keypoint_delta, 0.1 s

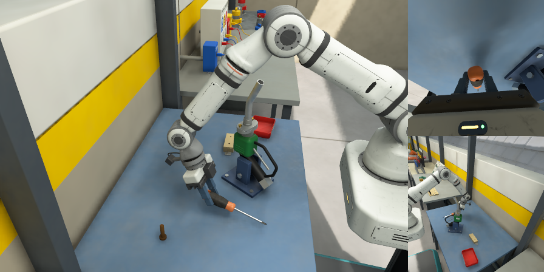R 24 681 702, 38 91 -16, 38 0 93, 33. Base. Camera 744, 0 55 84, 100 0 0

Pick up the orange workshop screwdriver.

R517463495461515542442515479 B500500500
